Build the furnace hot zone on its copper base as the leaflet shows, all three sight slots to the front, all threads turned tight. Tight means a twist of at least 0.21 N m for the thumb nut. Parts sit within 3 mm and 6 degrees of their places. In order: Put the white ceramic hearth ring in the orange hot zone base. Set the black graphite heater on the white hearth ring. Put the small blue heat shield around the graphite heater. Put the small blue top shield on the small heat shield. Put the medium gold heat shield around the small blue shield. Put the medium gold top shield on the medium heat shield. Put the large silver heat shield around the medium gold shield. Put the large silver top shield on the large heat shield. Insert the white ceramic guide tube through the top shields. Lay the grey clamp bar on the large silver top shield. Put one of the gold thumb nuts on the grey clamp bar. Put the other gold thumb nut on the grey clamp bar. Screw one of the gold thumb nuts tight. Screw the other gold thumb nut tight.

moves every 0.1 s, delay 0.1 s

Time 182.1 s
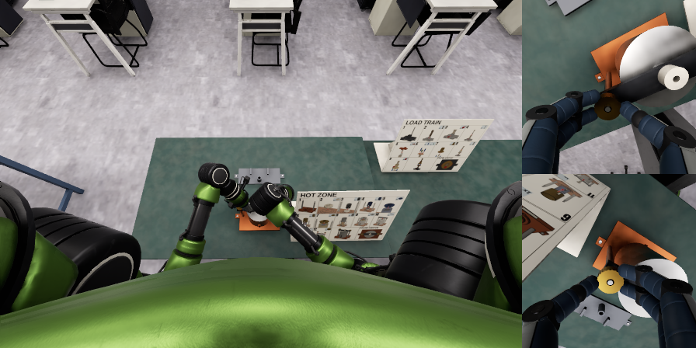C566 R517692303500600500419500441022t500480645i512519646m488519646e567651237 L478692302499600500586500448022t500520645i512482646m488481646e439651230 E500566

R500499499500497500500t500502500i500498500m500498500 L500500500500497500500t500499500i500501500m500501500
R500500499500493500500t500499500i500501500m500501500 L500500499500493500500t500501500i500499500m500499500
R500500499500482500500t500498500i500502500m500502500 L500500499500481500500t500502500i500498500m500498500
R500500500500469500500t500497500i500503500m500503500 L501500500500469500500t500503500i500497500m500497500
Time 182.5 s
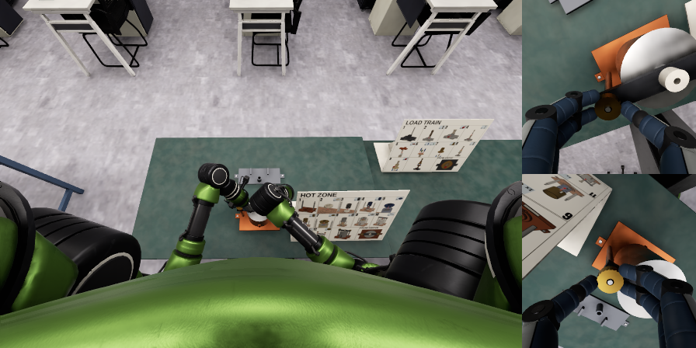C566 R517692303500600500424500435025t500478645i512520647m488520647e568651236 L478693302499600500590500456025t500522645i512480646m488480646e439651229 E500566

R500500500500456500500 L501500500500455500500t500502500
R500500499500446500500t500500499 L500499499500445500500
R500499499500440501500m500502500 L500499499501439500500i500498500m500499500
R500499499501438501500t500499500i500501500 L500499499501436500500i500498500m500499500
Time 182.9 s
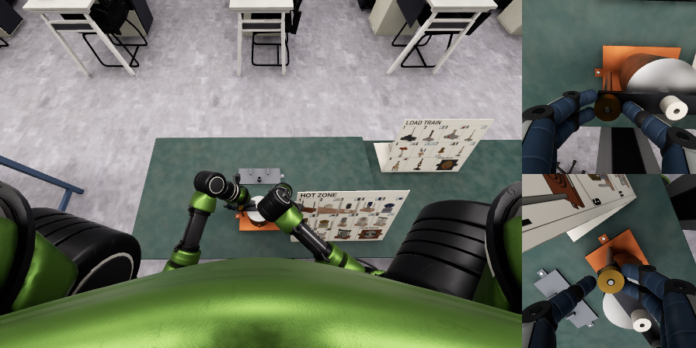C566 R517693303501600498472499404028t500477644i512522647m488523647e575649230 L478693303499600498599501512029t500524645i512478646m488477646e436648220 E500566

R499499499501438501500 L500499500502436500500t500501500m500499500
R499499500501441501500t500501501i500497500m500496500 L500499501502440500500t500497500i500503500m500503500
Rt500501500i500497499m500497499 L501499501502463500500t500496499i500504499m500504499
R499499501501487502500t500509498i500492498m500492498 L501499501502490499500t500498500i500502500m500502500
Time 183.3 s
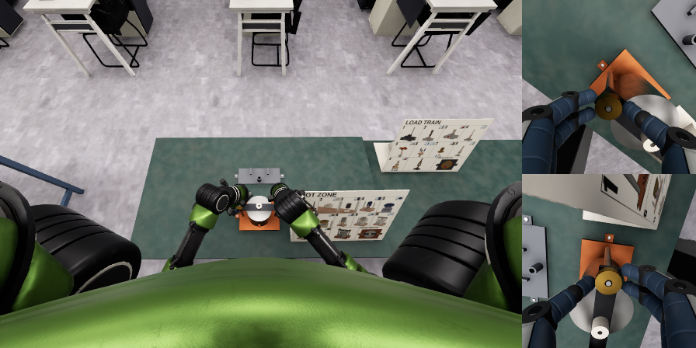C566 R517692303501600499536499407027t500477645i512521647m488521647e577646221 L478692303499600498570502571026t500522645i512479646m488479646e428645215 E500566

R500500500501518501500t500518493i500486495m500486495 L500500500501522500500t500495499i500504499m500504499
R501500500501542501500t500518493i500485495m500486495 L500500499500544500500t500488496i500509497m500509497
R501500500501559500500t500514494i500489496m500489496 L501500499500560500500t500483493i500514495m500514495
R501499500501569500500t500514495i500490497m500490497 L501499499500569499500t500485494i500510497m500511497
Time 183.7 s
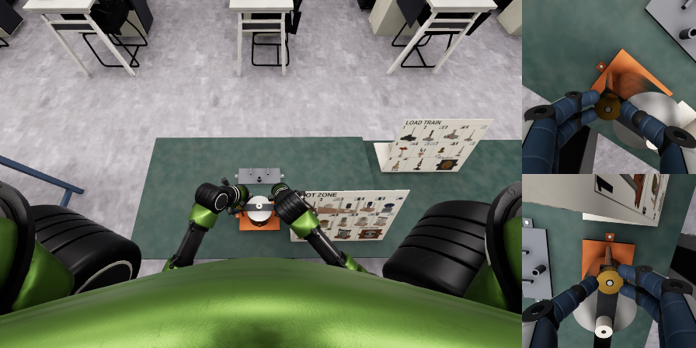C566 R517692303500600499503499400021t500480644i512518645m488518646e577647225 L478693303498600499591502540021t500520644i512482645m488481645e432647216 E500566

R501499500501573499500t500512496i500491497 L500499499500573499500t500486495
R501499499501575499500t500511497i500492498m500491498 L500499499499575498500t500488496i500509498m500509498
R500499499501559499500t500505499i500496499m500495499 L500499499499558499500t500494498i500504499m500505499
R500499500500533499500t500499500i500499500m500499500 L500499499499532499500t500500499i500500499m500500499
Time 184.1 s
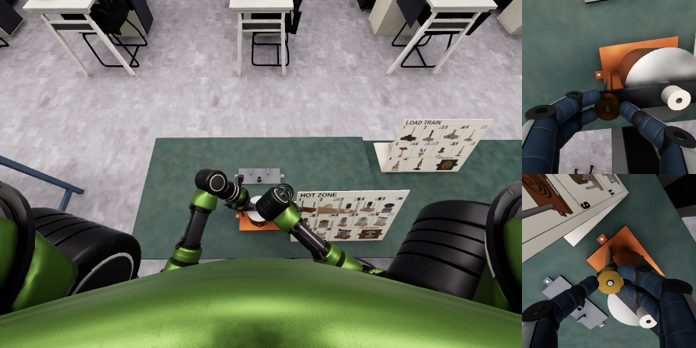C566 R517692303499600500429500430022t500480644i512518646m488519646e570651235 L479693302499600500592501461021t500520644i512482646m488481646e439650227 E500566

R500499500500502499500t500498500i500501500m500501500 L500499499499502500500t500501500i500498500m500498500
R500499500500479500500i500501499m500502499 L500499499500479500500t500501500i500498500
R500500500500461500500i500501499 L501499500500461500500
R500500499500449500500 L500500500500449500500
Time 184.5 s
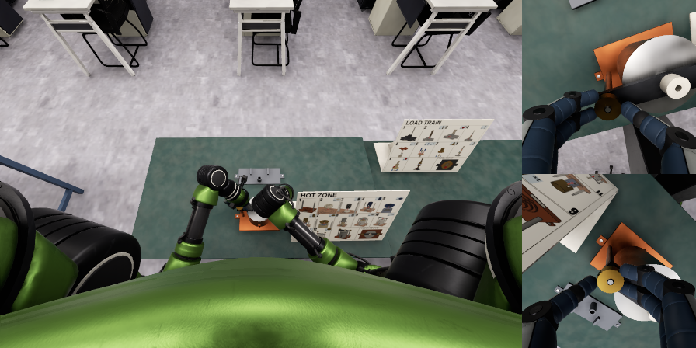C566 R517692303500600500437500423026t500478644i512521646m488521646e571650234 L478693302499600499596500472025t500522644i512480646m488479646e438650226 E500566

R500500499500442500500 L500499500500441500500
R499499499500438501500 L500499500501437500500
R499499500500437501500 L500499500501436501500
R499499500501438501500t500501499 L500499500502436501500
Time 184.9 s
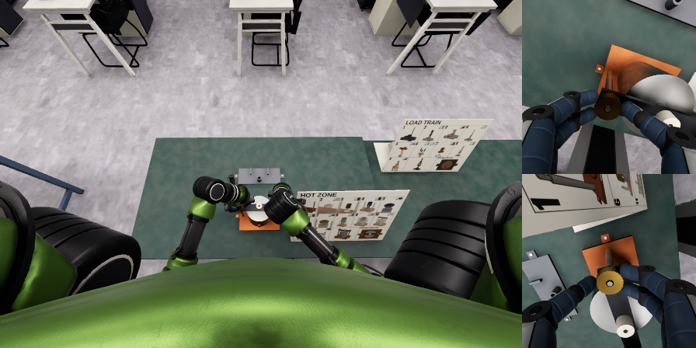C566 R517693303501600498500498400026t500477644i512521645m488521645e577647226 L478693303499600498591502541026t500522644i512479646m488479646e433647217 E500566

R498499501502452502500t500502500i500500501m500500501 L500499501502452500500t500498500i500501500m500502500
R498499501502476502500t500511497i500493499m500493499 L501499501503478499500t500489497i500508498m500509498
R499499500501506501500t500519493i500486496m500486496 L500499501502509499500t500481492i500515495m500515495
R500499499500533500500t500521491i500485494m500484494 L500500499501536500500t500481492i500516495m500517494
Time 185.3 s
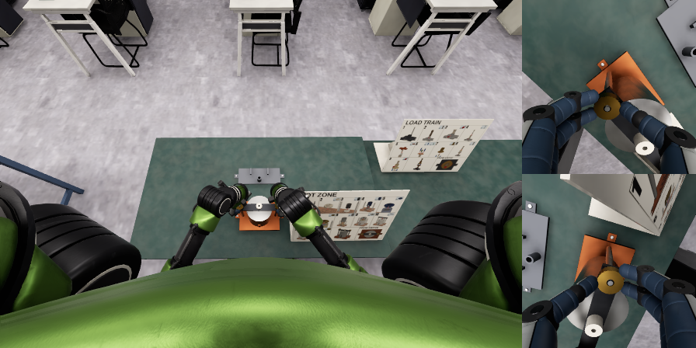C566 R517692303501600499536499407021t500480644i512519645m488519646e577646221 L478693303499600499572501570021t500519644i512481646m488481646e428645214 E500566

R501499499500553500500t500519492i500486495m500485495 L500500499500554500500t500483493m500515495
R501499499501565500500t500517493i500488496m500487496 L500499499500566499500t500485495i500512496m500513496
R500499499502572500500t500516494i500490497m500489496 L500499499500573499500t500487495i500511496m500511496
R500499499502575499500t500515495m500489497 L500499499500576498500t500488496i500510497m500510497
